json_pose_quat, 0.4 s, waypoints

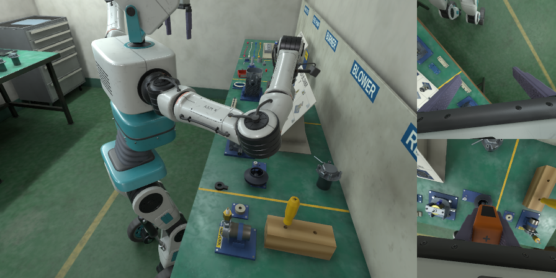R 362 -384 268, 0 1 -100, -62 -79 -1, 42. L 379 330 425, 0 0 -100, -32 95 0, 128. Base. Camera -195 -845 713, 44 68 -58, 84 -54 0
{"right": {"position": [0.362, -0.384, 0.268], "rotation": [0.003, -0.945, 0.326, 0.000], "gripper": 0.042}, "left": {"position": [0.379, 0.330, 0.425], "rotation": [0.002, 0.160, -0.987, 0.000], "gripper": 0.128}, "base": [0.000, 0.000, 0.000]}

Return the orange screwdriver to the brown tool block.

{"right": {"position": [0.327, -0.545, 0.278], "rotation": [-0.001, -0.935, 0.354, 0.000], "gripper": 0.032}, "left": {"rotation": [0.002, 0.159, -0.987, -0.001]}}
